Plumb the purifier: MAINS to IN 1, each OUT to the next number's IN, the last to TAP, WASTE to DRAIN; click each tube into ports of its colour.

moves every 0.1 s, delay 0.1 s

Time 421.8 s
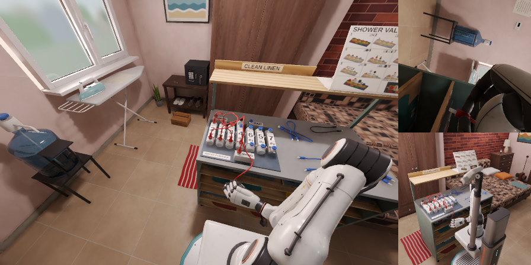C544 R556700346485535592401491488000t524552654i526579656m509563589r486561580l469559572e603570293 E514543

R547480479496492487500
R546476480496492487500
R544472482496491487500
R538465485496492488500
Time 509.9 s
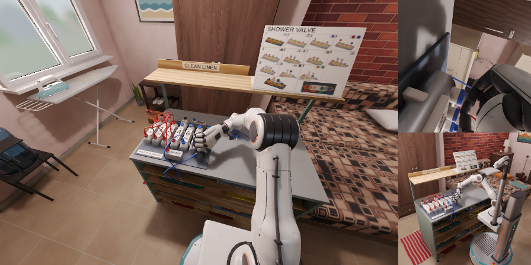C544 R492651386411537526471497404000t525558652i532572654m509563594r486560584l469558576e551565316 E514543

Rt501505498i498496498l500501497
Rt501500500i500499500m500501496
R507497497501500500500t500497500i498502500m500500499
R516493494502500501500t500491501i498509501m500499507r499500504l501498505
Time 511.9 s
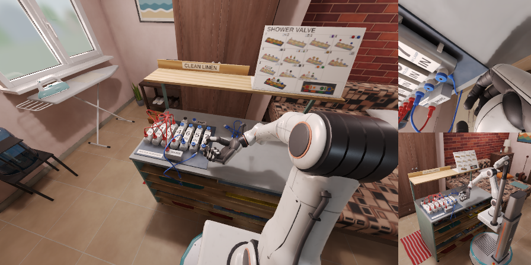C544 R508639364401491506490598484012t524543655i525591657m509562606r486557594l470556584e556543285 E514543

R511497493528491495500
R511497494527491495500
R512497495526491494500
R513497496527491493500
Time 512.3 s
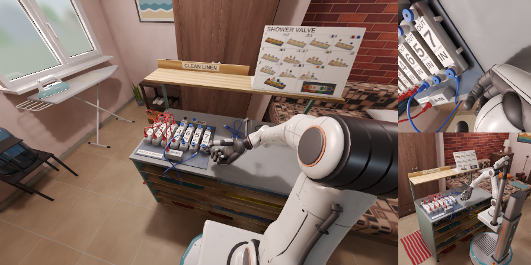C544 R512638361401497490495598520012t524543655i525591657m509562606r486557594l470556584e556541281 E514543

R512498496526491492500
R512498496526491491500
R513498496526490490500
R513498497525489490500
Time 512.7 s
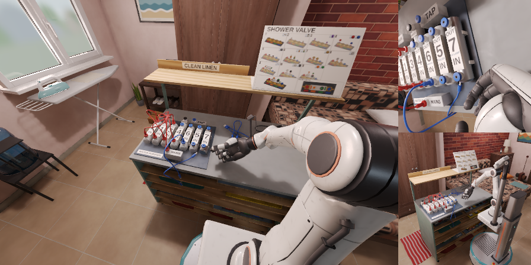C544 R518638359404515478500583556012t524543655i525591657m509562606r486557594l470556584e555539275 E514543

R512499498524489489500
R512499498524490488500
R513499498524490487500
R513499498523489486500
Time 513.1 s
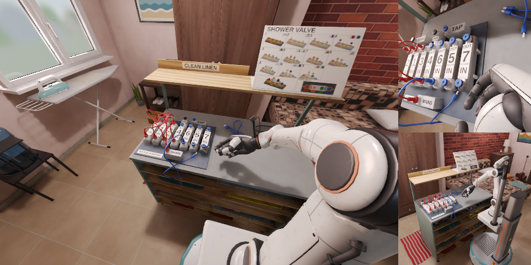C544 R524640358414543473499552585012t524543655i525591657m509562606r486557594l470556584e553537266 E514543

R513499499523488485500
R512500500522489485500
R513501501521489484500
R513502501521488482500
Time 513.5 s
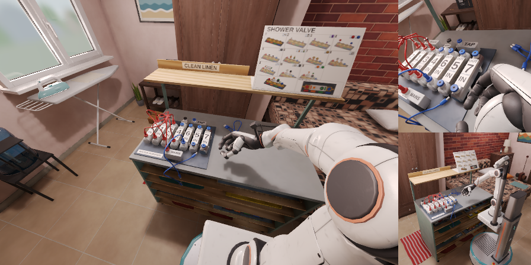C544 R530641359428566477492525596012t524543655i525591657m509562606r486557594l470556584e551536261 E514543

R512503503520488481500
R511504504519489481500
R511505505518488480500
R510505506517488480500
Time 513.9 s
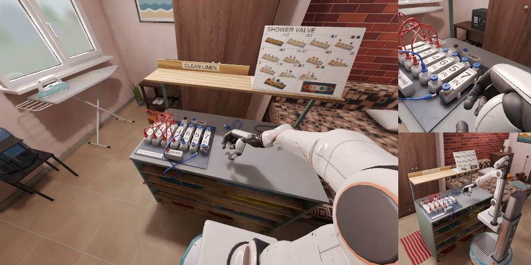C544 R538644362457590492475497597012t524543655i525591657m509562606r486557594l470556584e548535253 E514543

R510507508516489479500
R510508509516489478500
R509509509514488477500
R509510510513488476500
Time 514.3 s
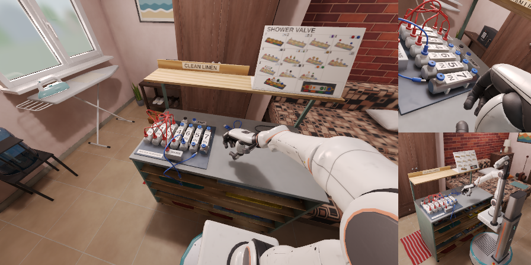C544 R544648366487599509455486588012t524543655i525591657m509562606r486557594l470556584e547536249 E514543

R511511513512489477500
R512513514511489477500
R509510510508492483500
R504504504504496492500
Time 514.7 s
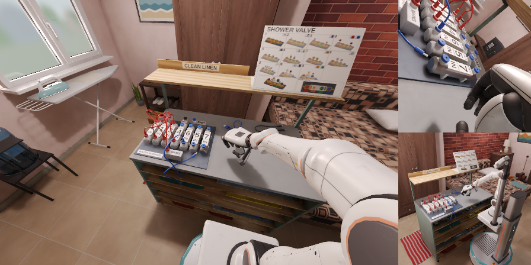C544 R550653373518595526436491577012t524543655i525591657m509562606r486557594l470556584e547535250 E514543

hold
hold
hold
B499504500
